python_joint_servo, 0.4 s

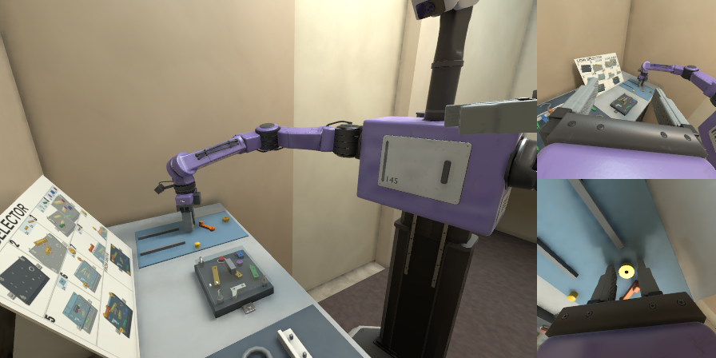R joints 95 69 73 67 -55 -94 -120, 527 -550 16, 0 0 -100, -55 -83 0, 37. L joints 150 84 53 126 -11 -37 139, 446 145 402, 39 -92 -9, -92 -39 -3, 94. Torso joints 720. Base. Camera 822 230 429, -61 -73 -31, -76 65 -2
right.servo_j([1.653, 1.204, 1.268, 1.178, -0.958, -1.648, -2.101])
right.gripper.move(0.037)
left.servo_j([2.623, 1.472, 0.932, 2.206, -0.198, -0.644, 2.432])
left.gripper.move(0.094)
torso.move(0.720)
base.move(0.000, 0.000, 0.000)

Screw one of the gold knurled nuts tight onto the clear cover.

right.servo_j([1.648, 1.203, 1.266, 1.176, -0.961, -1.639, -2.106])
